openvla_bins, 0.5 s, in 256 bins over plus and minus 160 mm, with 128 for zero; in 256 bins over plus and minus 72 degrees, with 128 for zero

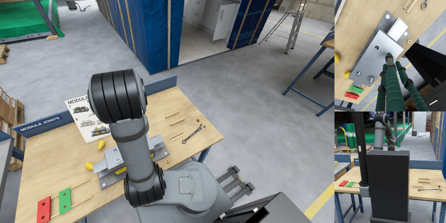R -129 167 713, 1 66 75, 95 -25 21, 33. Base. Camera 1635, 0 -66 -76

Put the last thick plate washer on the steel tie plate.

128 133 133 128 128 128 47 128 128 128
